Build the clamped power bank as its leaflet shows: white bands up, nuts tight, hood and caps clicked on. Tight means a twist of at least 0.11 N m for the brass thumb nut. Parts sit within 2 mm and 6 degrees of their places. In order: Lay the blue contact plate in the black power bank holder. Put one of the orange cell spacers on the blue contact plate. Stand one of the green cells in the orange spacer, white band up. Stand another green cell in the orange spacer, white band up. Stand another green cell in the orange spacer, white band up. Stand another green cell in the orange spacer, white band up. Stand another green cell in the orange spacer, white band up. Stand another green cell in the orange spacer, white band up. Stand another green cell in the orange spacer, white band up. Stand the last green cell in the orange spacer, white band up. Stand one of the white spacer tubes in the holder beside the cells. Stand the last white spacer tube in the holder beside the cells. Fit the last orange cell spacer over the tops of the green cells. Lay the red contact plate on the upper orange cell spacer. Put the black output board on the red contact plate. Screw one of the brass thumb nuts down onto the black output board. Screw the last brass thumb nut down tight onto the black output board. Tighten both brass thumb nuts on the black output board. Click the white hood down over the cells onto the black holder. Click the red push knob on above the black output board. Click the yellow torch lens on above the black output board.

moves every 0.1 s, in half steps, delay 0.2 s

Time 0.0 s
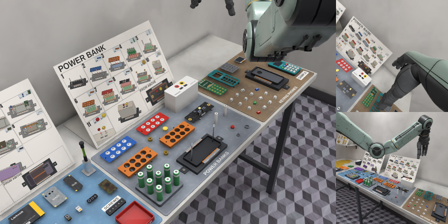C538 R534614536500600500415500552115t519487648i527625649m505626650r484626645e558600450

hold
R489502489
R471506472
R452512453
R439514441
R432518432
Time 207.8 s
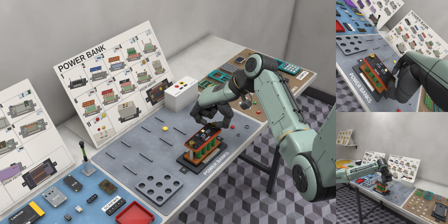C538 R528682464500600500407500537011t522535630i524576630m508552589r487548580e577636374

R544500502t500501499
R527498514t499499500
R515500519
R517502523
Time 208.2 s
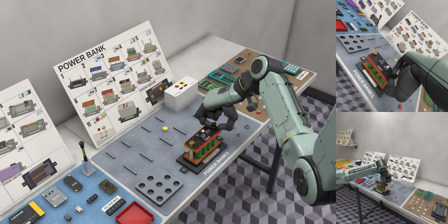C538 R534682464499600500407499537009t523537628i524579631m508552589r487548580e578637373

R521502519i500496499
R521500513i500494499
R493500510
R462500508i500496499
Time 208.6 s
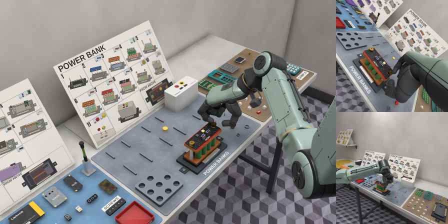C538 R538683468500600500407500537009t523536628i523576631m508552589r487548580e578636377

R460498500i500499500
R477500487i500501500
R485500479i500502500
R483500477
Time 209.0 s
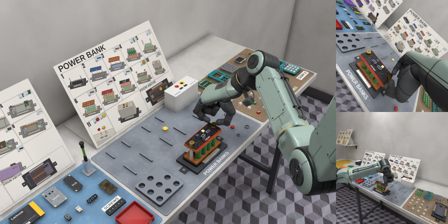C538 R532683468501600500407501537009t521536629i524574630m508552589r487548580e577636377

R475502481
R473504482t504502499
R499504486
R534502492
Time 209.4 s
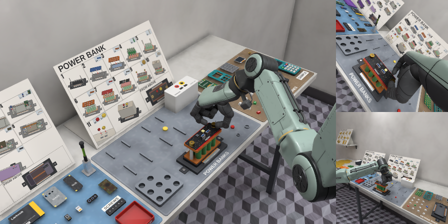C538 R528682464500600500407500537010t522535629i524576630m508552589r487548580e577636374

R542500502t499500500
R529498516
R517500519
R515502521
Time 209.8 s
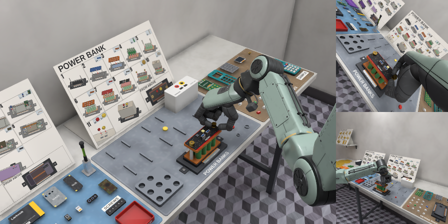C538 R534682464499600500407499537010t523537628i524579631m508552589r487548580e578636374

R521502519i500495499
R527502514
Ri500495499
Ri500497499
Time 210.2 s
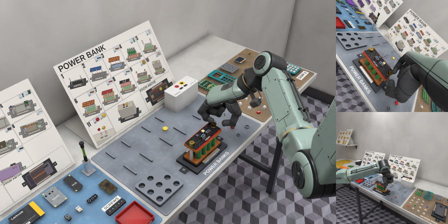C538 R538683468500600500407500537009t522536628i523577631m508552589r487548580e578636377

R498498498i499500500
Ri500501500
R496500502i500502500
R476500507
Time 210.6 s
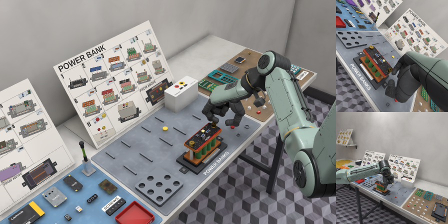C538 R539683468500600500407500537008t522537628i524575630m508552589r487548580e578636377

R456500508i500502501
R460500498
R477500487i499500500
R487500481i500499500
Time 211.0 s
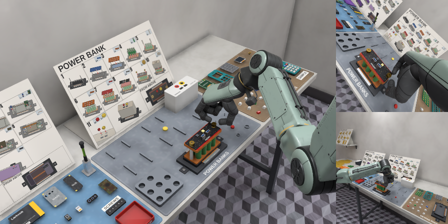C538 R532683468500600500407500537009t522536628i524577631m508552589r487548580e577636378

R483500479
R475502481
R475504485t503503499
R503504490
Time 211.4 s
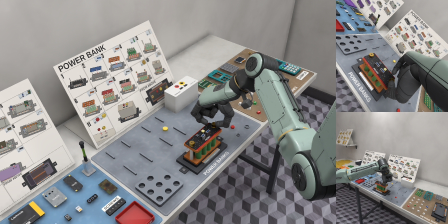C538 R530682465500600500407500537012t521533630i524576631m508552589r487548580e577636375

R538502494t502503499
R542500502t500501500
R527498512t499500500
R515498517t499499500
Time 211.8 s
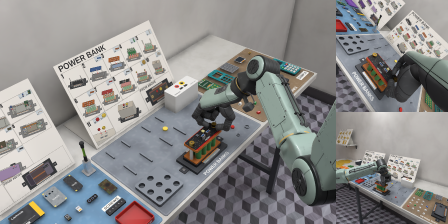C538 R533683463500600500407500537008t523537628i524576631m508552589r487548580e578637373

R515502521
R521502517i500496498
R521500513i500495498
R493500512
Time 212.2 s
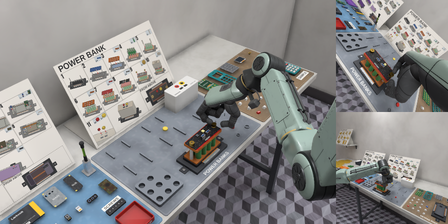C538 R537683468500600500407500537010t522536628i523579631m508552589r487548580e578636376

R462500508i501496498
R460500498i500499500
R477500487i500501500
R487500481i500502501
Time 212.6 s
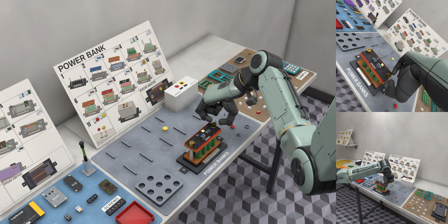C538 R532683468500600500407500537008t522536628i524574630m508552589r487548580e577636378

R483500479
R475500481
R475502485t503502499
R501504488t502504498
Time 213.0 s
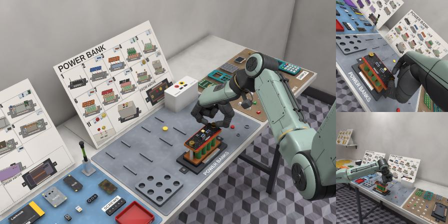C538 R529682464500600500407500537011t522534630i524576630m508552589r487548580e577636375

R536502492
R542500502t499500500
R527498514
R517500519
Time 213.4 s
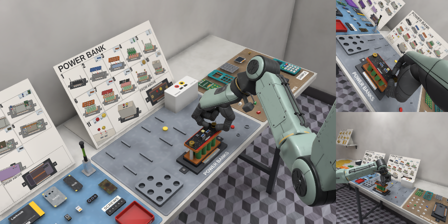C538 R534682464499600500407499537009t523537628i524578631m508552589r487548580e578637373

R515502521i500497499
R521502517i500496499
R521502513i500495499
R493500510i500495498
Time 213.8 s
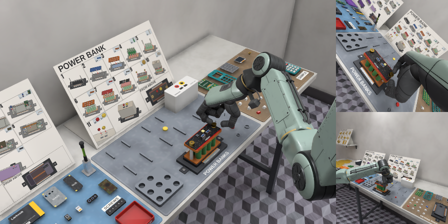C538 R537683468500600500407500537010t522536629i523578631m508552589r487548580e578636376

R460500508i500496499
R460500498i500499500
R477500487i500501500
R485500481i500502500
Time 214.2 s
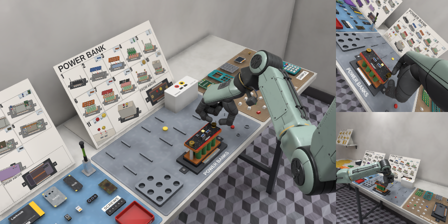C538 R532683468500600500407501537008t521536629i524574630m508552589r487548580e577636378

R483498479
R477500481t503502499
R475504487
R499506488
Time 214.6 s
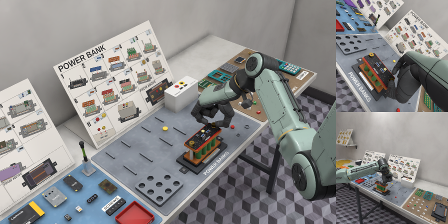C538 R530682465500600500407500537011t520534630i524576630m508552589r487548580e577636375

R535502490t502503498
R542498502t500501500
R529498514t499500500
R517500519
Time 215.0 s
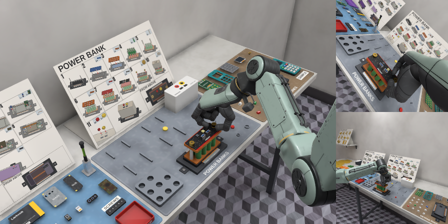C538 R533683463500600500407500537008t524537628i524576630m508552589r487548580e578637373

R515502521
R521502517i500496499
R525502513i500495499
R508502508
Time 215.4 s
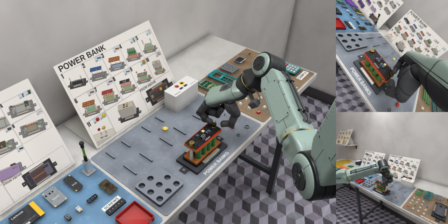C538 R536682467500600500407500537010t522537628i523579631m508552589r487548580e578636376

R484500505i500496499
R470500494i500501500
R469502484500494500500
R479502485500464500500
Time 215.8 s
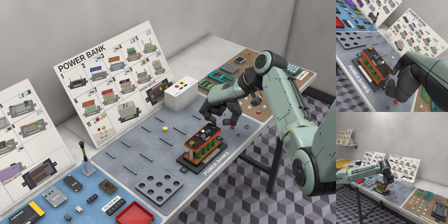C538 R535683468500600500407500537007t522537628i524574630m508552589r487548580e577636377

R492500494500432500500
R498498502500418500500t500503500i500496500
R498500502500412500500t500504500
R498498500498434502500i500496500
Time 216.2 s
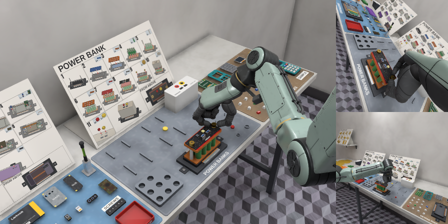C538 R532683466500600501400500495007t522538628i524575630m508552589r487548580e575633388

R500498500498472500500t500497500i501495500
R500498498498496500500t500497500
Rt500499500i500501500
R502500500500526500500t500504499i500498498m500500499r500500499
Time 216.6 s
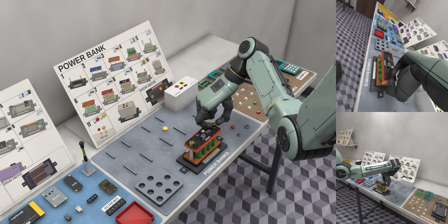C538 R532683466500600500406500466005t522538628i524570631m508552589r487548580e574630397

R504500502500564500500t501507497i501495496m500500496r500500496
R504500500500582500500t501509496i501492496
R504500498502584500500m500500496r500500496
R504500498502582500500t501507498m500500496r500500497
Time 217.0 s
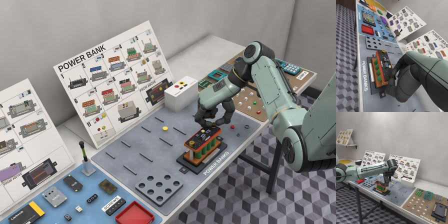C538 R532683466500600499400500505002t522541627i524570629m508552586r487548577e576634386

R504500500500576500500i501492497m500500496r500500497
R502500500500570500500m500500496r500500497
R502500498502566500500m500500496r500501497
R502500498502562500500t501508497i501491496m500500496r500501497
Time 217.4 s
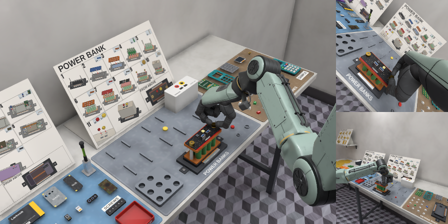C538 R533683466500600499420501560001t522541628i524570630m508552581r487548573e578637370

R502502498502558500500
R502502498502556498500m500501498r500501497
R502502498500554498500
R502502498500556500500
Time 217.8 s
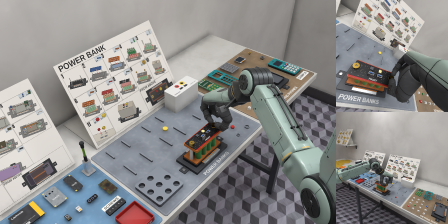C538 R533683466500600500459500591001t520541628i524569630m508553577r487550569e579638361

R500502496500556500500t504508497m500501499r499502499
R500502496500540498500
R500502498500518498500
hold
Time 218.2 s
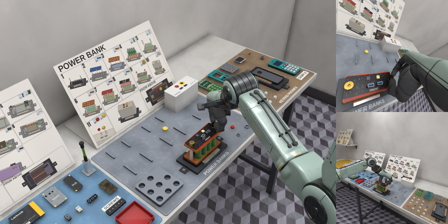C538 R534682466499600500491500600001t520541628i524569631m508554576r486552567e579638360

hold
R498504498500498498500t503506498i501494497
R498504498500494500500t501502499i500498499
R498504498500474500500t500499500i500501500
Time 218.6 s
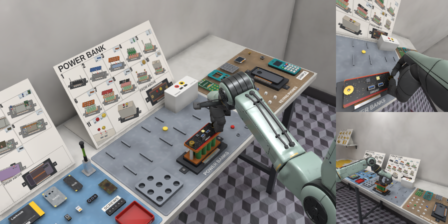C538 R534682466500600500492500600001t520541628i524569631m508554576r486552567e579638360

R498504500500454500500
R498504500500446500500t500498500i500501500
R500502502500446500500t500498500i500501500
R500502502500446500500t500498500i500501500
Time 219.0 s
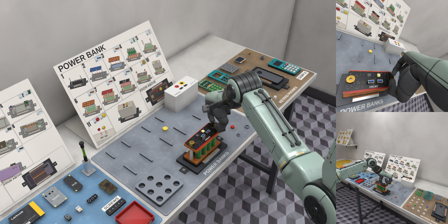C538 R533683466500600500464500593003t520540628i524571631m508554576r486552567e579638360

R498500502500444500500
R498500502500442500500
R500498502500438500500t500501500
R500498502498436500500t501501501i500501500m500499505r500498505
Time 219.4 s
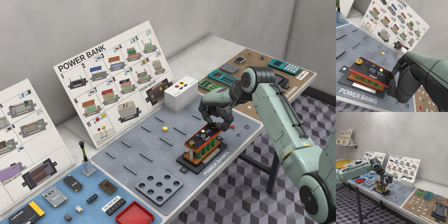C538 R533683466500600500428500569006t520538628i524572631m508554576r486552567e578637366

R498500502498432500500
R498500500498424500500
R498500500498418500500t502500500i500498500m499499510r501498509
R498500502498414500500i501495500
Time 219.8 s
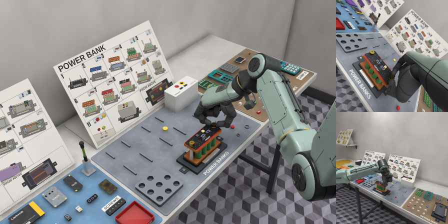C538 R532683466500600501401500514005t521539629i524573631m508553581r486550572e577635380

R498498502498416500500i500495500
R498498500498446500500t501502499i500499499
R500498500498486500500t501505498i501496497m500500498r500501498
R502498500498534500500t501508497i502493496m501500496r500500496
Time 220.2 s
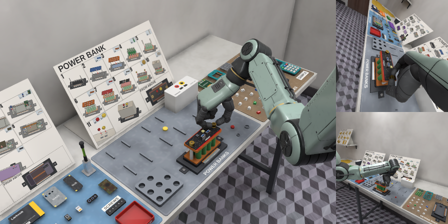C538 R532683466500600500406500467003t522539629i524570632m508552589r487548580e574630396

R504500498500572498500t501509497i502492496
R504500498500586498500i501492496m500500496r500500496
R504500498500586500500m500500496r500500497
R504500500502580500500t503508497m500500496r500500497
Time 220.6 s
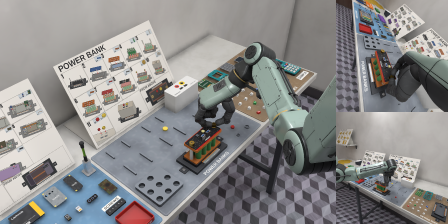C538 R532683466501600500400501509001t520541628i525570631m508552585r487548576e576634384

R504502498502574500500m500500496r500500497
R502502496500570500500m500500496r500501497
R502502496500566500500
R500502496502560500500t505508496m500501497r500501497
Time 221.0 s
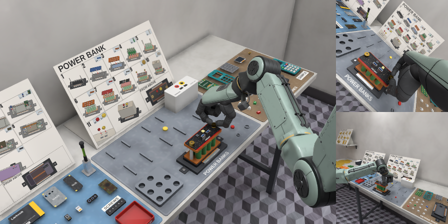C538 R533683466500600499422501562000t519542628i525569630m508552580r487549572e578637369

R500504496502558498500
R500504496502558498500
R498504494502556500500i501493497m500501499r500502499
R496504494500556500500
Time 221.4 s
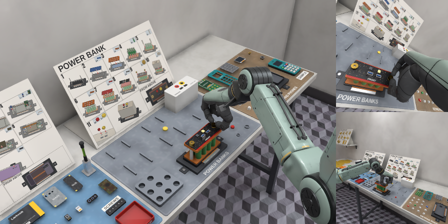C538 R534682466500600499456500590000t519541628i525569630m508553577r487550569e579638361

R496502494500554500500
R494502496502536498500
R494502496502516498500t508509496i501494498r499500499
hold
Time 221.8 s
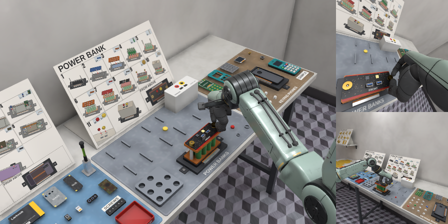C538 R534682466500600500491500600000t517542628i525568630m508554576r487552568e579638360

hold
R492504498498498500500t508507496i501495498
R492504498498494500500t503503499i500498499
R492504498500476500500t500499500i500500501
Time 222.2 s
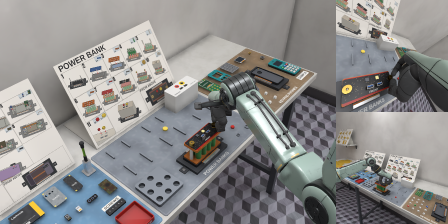C538 R534682466500600500492500600000t517542628i525569630m508554576r486551567e579638360

R492504498500456500500i500501500
R494504498500446498500t501498500i500501500
R496502500502444500500t500498500i500501499
R498500502500446500500t500498500i500501499
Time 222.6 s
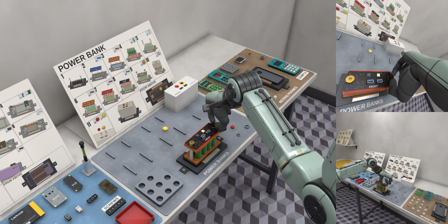C538 R533683466500600500464500593002t517541628i524571630m508554576r486551567e579638360

R500500502500446500500t500498500
R500500502500444500500
R500500502500438500500t501500500
R498498502500434502500t500501500
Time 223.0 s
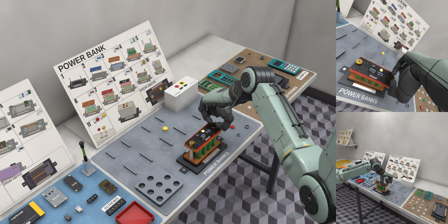C538 R533683466500600500428500570005t517539628i524572629m508554576r486551567e578637366

R498500502498430502500m500500501r500500501
R498500502498424500500t501500500
R498500500498418498500t505502501i500500501m500498513r501497513
R498500500498414498500t505505501i500497502r501497512
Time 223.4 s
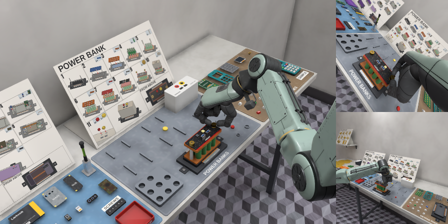C538 R532683466500600501402500522005t517539628i524572629m508554577r486551568e577635380

R498498500498416500500
R498498500498446500500t501499500i500498500
R498500500498486500500t501503498i501497498m500501500
R500500500498534498500t500506496i501494496m500500497r500500497
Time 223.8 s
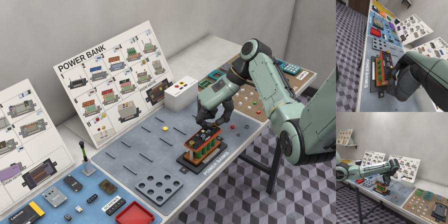C538 R532683466499600500406500466002t522540629i524571632m508552589r487548580e574630396

R502500500500572498500t501510495i502492495m500500496
R504500498500586500500t500509496m500500496r500500496
R504500500500586500500i501492496m500500496r500500496
R504500500502582500500t503509497m500500496
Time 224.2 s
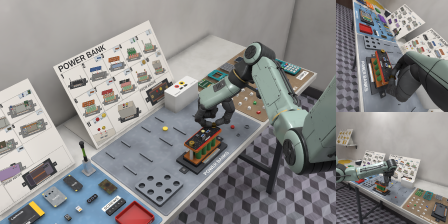C538 R532683466500600499400500509001t520542628i525570630m508552585r487548577e576634384

R502500500502576500500m500500496r500500497
R502502498500570500500m500500496r500501497
R502502496502566500500
R500502494502560498500t505509496m500500497r500501497
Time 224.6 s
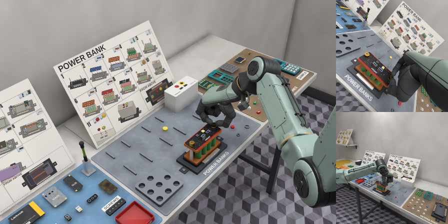C538 R533683467500600499422500562000t519542629i524569630m508552580r487549572e578637369

R500502494502558498500
R500502496500558500500m500501498r500501497
R498502494500556500500
R496502494502554498500
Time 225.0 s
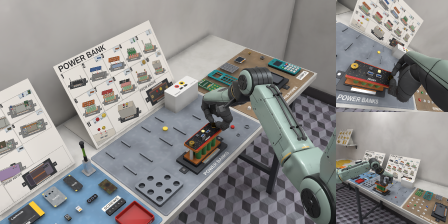C538 R534683466500600499457501590000t518542629i524569630m508553577r487550569e579638361

R496502494502554498500i501494497m500501499r499501499
R496502496500538500500
hold
hold
